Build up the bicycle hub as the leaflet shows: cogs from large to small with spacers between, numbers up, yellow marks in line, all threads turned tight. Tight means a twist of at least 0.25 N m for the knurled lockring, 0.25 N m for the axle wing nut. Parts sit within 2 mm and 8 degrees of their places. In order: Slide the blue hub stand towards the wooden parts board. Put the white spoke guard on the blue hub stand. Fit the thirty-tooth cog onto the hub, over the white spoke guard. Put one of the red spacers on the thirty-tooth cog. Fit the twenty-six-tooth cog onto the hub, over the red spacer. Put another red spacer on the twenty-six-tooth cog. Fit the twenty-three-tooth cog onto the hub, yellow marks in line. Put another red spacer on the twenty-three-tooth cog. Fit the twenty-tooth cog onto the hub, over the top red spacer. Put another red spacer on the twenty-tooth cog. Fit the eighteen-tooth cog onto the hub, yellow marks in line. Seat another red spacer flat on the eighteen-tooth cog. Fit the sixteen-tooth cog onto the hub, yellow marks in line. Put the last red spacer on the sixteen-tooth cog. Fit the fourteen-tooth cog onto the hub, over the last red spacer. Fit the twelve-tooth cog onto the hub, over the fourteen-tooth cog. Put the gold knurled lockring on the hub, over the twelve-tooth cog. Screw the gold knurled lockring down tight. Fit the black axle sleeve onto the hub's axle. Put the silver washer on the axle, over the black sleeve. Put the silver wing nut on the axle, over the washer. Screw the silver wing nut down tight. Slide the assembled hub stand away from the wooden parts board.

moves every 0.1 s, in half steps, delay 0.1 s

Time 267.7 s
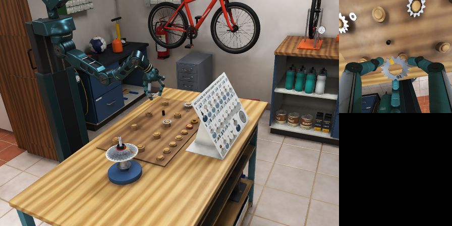C527 R464679668500600500407500464063t500460652i535520652m465520652e398655689

R514456505500466500500
R513456503500466500500
R511456504502466500500
R511456504502466500500i495499499
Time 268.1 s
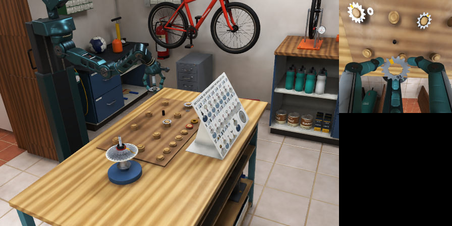C527 R467670669500600500420500440063t500460652i535520652m465520652e402643687

R511458502500466500500i495499500m505498499
R506468501500474500500i495499500m505498499
R504476499500482500500i495499499m505498499
R502488500i495499499m505498499
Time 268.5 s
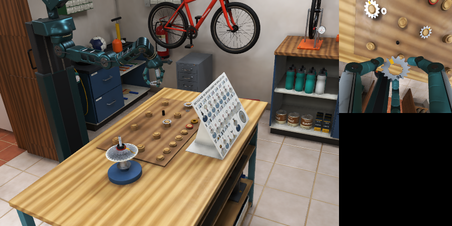C527 R469661670500600500436500423063t500460652i535520652m465520652e405629685

Ri495499499m505498499
R500500500500500500500i495499499m505498499
Ri495499499m505498499
R500500500i495499499m505498499
Ri495499499m505498499 B501500499
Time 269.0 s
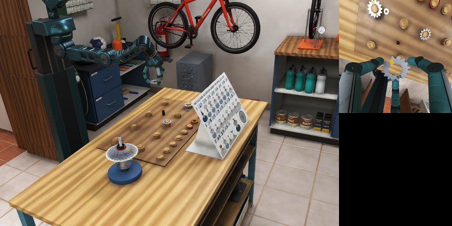C527 R470660670500600500439500421063t500460652i534520652m465520652e405626685

Ri495499499m505498499 B505500492
Ri495499499m505498499 B513500478
R501502496i495499499m505498499 B522499460
R502504491i495499499m505498499 B530498445
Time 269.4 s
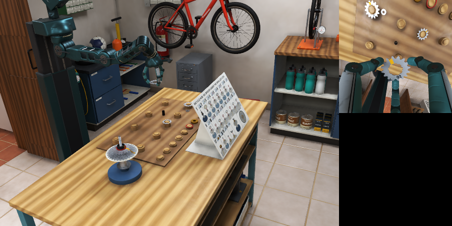C527 R469659665500600500437500422063t500460652i534520652m465520652e405626682

R501504489i495499499m505498499 B535498436
Ri495499499m505498499 B539497431
R497498499i495499499m505498499 B541497428
Ri495499499m505498499 B540497430
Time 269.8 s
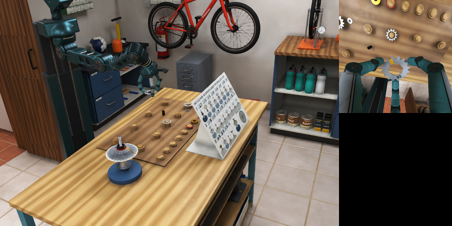C527 R465660632500600500426500433063t500460652i534520652m465520652e403626656

Ri495499499m505498499 B536498437
Ri495499499m505498499 B530498447
Ri495499499m505498499 B524499459
R499496506i495499499m505498499 B515499475
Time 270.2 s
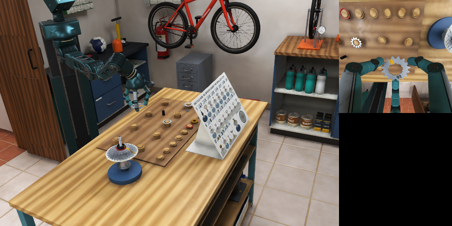C527 R449660588500600500413500451063t500460652i534520652m465520652e396626629

R502496506i495499499m505498499 B506499490
R503496507i495499499m505498499
Ri495500499 B501499500
Ri495500499 B502499497
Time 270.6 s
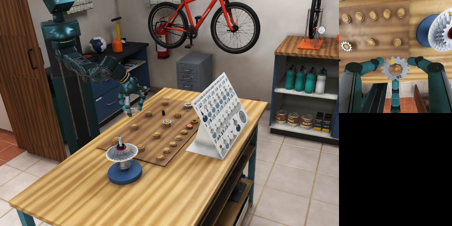C527 R445660580500600501411500455063t500460652i534520652m465520652e393626622

Ri495500499 B503499494
Ri495500499m505498499 B504499492
Ri495500499m505498499 B506499491
Ri495500499m505498499 B507499490
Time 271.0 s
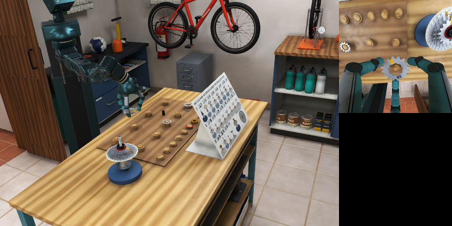C527 R444660577500600500410500456063t500460652i535520652m465520652e393626620

Ri495500499m505498499 B507499489
Ri495500499m505498499 B507499488
Ri495500499m505498499 B508499486
Ri495500499m505498499 B509499485
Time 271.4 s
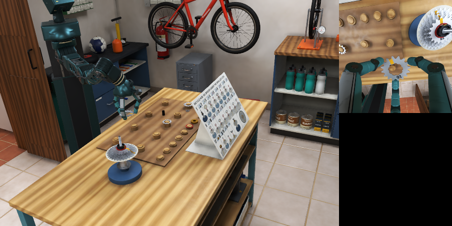C527 R440660571500600500409500459063t500460652i535520652m465520652e390626616

R500500500i495500499m505498499 B509499485
Ri495500499m505498499 B509499485
Ri495500499m505498499 B510499484
Ri495500500m505498499 B510499483
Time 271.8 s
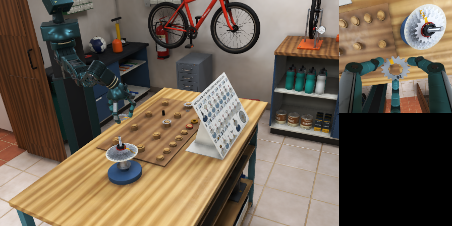C527 R435660562500600500407500464063t500460652i535520652m465520652e387626609

Ri495500500m505498499 B510499483
Ri495500499m505498499 B510499483
Ri495499499m505498499 B510499484
Ri495499499m505498499 B510499484
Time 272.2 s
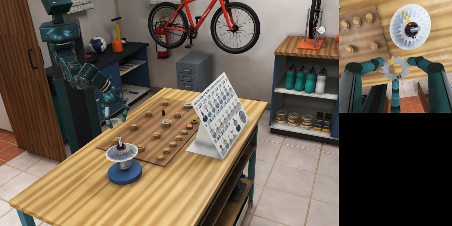C527 R428660553500600500405500469063t500460652i535520652m465520652e383626603

Ri495500499m505498499 B510499484
Ri495500499m505498499 B509499485
Ri495500499m505498499 B508499486
Ri495500499m505498499 B508499486
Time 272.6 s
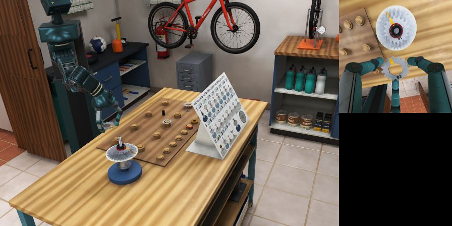C527 R422660546500600500404500473063t500460652i535520652m465520652e379626596

Ri495500499m505498499 B508499487
Ri495500499m505498499 B507499489
Ri495500499m505498499 B505499490
Ri495500499m505498499 B504499491
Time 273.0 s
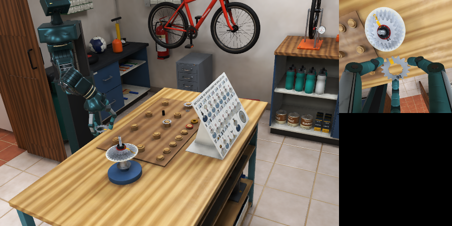C527 R416660538500600500403500477063t500460652i535520652m465520652e376626592

Ri495500499m505498499 B504499491
Ri495500499m505498499 B504499493
Ri495500499m505498499 B502499495
Ri495500499m505498499
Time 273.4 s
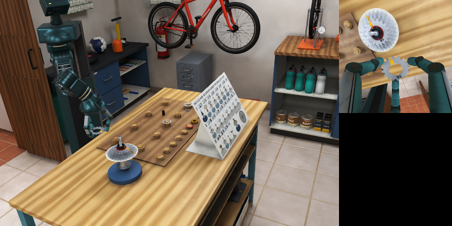C527 R413660536500600500402500479063t500460652i535520652m465520652e374626589

Ri495500500m505498499 B500499498
Ri495500500m505498499
Ri495499499m505498499 B501499498
Ri495499499m506498499 B501499497
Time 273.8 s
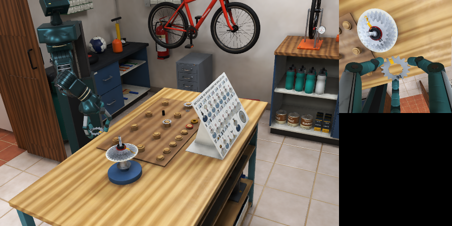C527 R413660535500600500402500480064t500460652i535520652m465520652e374626589

Ri495499499m505498499 B502499497
Ri495500499m505498499 B502499497
Ri495500499m505498499 B502499497
Ri495500499m505498499 B502499497
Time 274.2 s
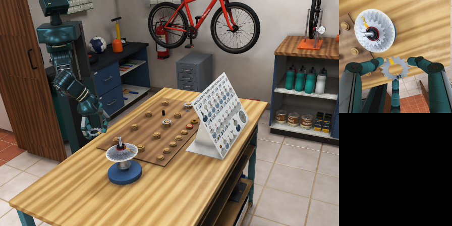C527 R411660533500600500402500481063t500460652i535520652m465520652e373626588

Ri495499499m505498499 B503499496
Ri495499499m505498499 B503499495
Ri495499499m505498499 B503499495
Ri495500499m505498499 B504499494
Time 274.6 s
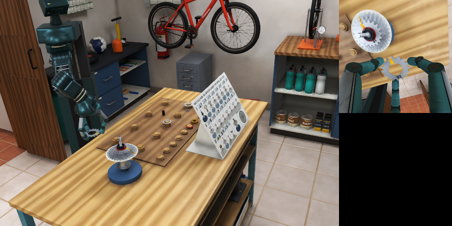C527 R409660531500600500402500482063t500460652i535520652m465520652e372626586

Ri495500499m505498499 B504499494
Ri495500499m505498499 B504499494
Ri495499499m505498499 B504499494
Ri495499499m505498499 B504499493
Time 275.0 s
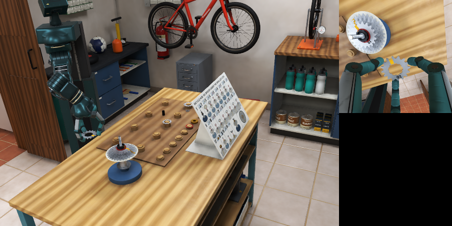C527 R406660528500600500401500484063t500460652i535520652m465520652e370626584

Ri495499499m505498499 B504499493
Ri495499499m505498499 B504499492
Ri495499499m505498499 B505499491
Ri495499499m505498499 B505499491
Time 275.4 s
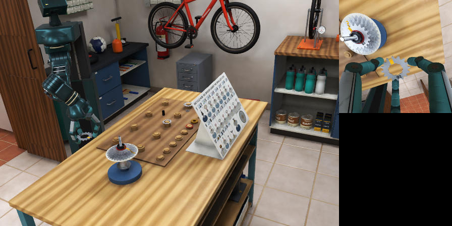C527 R403660525500600500401500487063t500460652i535520652m465520652e368626581

Ri495499499m505498499 B505499492
Ri495499499m505498499 B504499492
Ri495499499m505498499 B504499492
Ri495499499m505498499 B505499491
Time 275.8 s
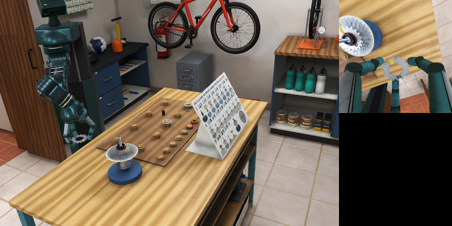C527 R398660521500600500401500489063t500460652i534520652m465520652e365626578

Ri495499499m505498499 B505499491
Ri495499499m505498499 B505499492
Ri495499499m505498499 B504499492
Ri495499499m505498499 B504499492
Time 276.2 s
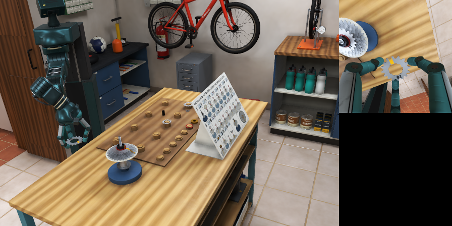C527 R394660517500600500400500492063t500460652i534520652m465520652e362626576

Ri495499499m505498499 B504499491
Ri495499499m505498499 B504499491
Ri495499499m505498499 B504499492
Ri495499499m505498499 B504499493
